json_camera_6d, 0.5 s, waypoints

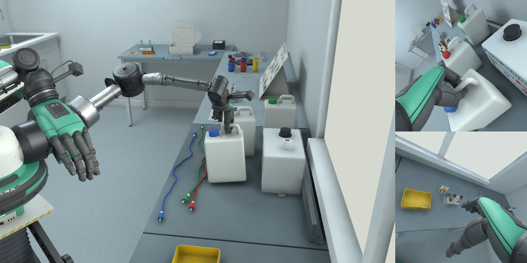R -254 65 778, 2 91 41, 77 25 -59, 96, tips 15 -12 123, 21 106 124, 4 106 125, -13 107 122, -28 104 102. L 108 -3 1342, 3 91 42, -23 41 -88, 0, tips 14 -48 122, 23 -52 124, 5 -58 125, -9 -41 57, -21 -41 52. Base. Camera 1600, -2 -91 -41
{"right": {"position": [-0.254, 0.065, 0.778], "rotation": [0.640, -0.329, 0.694, 0.768, 0.251, -0.589], "gripper": 0.096, "thumb": [0.015, -0.012, 0.123], "index": [0.021, 0.106, 0.124], "middle": [0.004, 0.106, 0.125], "ring": [-0.013, 0.107, 0.122], "little": [-0.028, 0.104, 0.102]}, "left": {"position": [0.108, -0.003, 1.342], "rotation": [0.974, 0.070, -0.216, -0.226, 0.412, -0.883], "gripper": 0.000, "thumb": [0.014, -0.048, 0.122], "index": [0.023, -0.052, 0.124], "middle": [0.005, -0.058, 0.125], "ring": [-0.009, -0.041, 0.057], "little": [-0.021, -0.041, 0.052]}, "base": [0.000, 0.000, 0.000]}

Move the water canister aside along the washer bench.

{"right": {"position": [-0.257, 0.065, 0.776], "rotation": [0.640, -0.332, 0.693, 0.768, 0.249, -0.590], "gripper": 0.096, "thumb": [0.015, -0.012, 0.123], "index": [0.021, 0.106, 0.124], "middle": [0.004, 0.106, 0.125], "ring": [-0.013, 0.107, 0.122], "little": [-0.028, 0.104, 0.102]}, "left": {"position": [0.103, -0.037, 1.328], "rotation": [0.974, 0.065, -0.215, -0.222, 0.413, -0.883], "gripper": 0.000, "thumb": [0.021, -0.084, 0.097], "index": [0.018, -0.033, 0.114], "middle": [0.004, -0.038, 0.113], "ring": [-0.010, -0.043, 0.056], "little": [-0.021, -0.041, 0.052]}, "base": [0.000, 0.000, -0.001]}
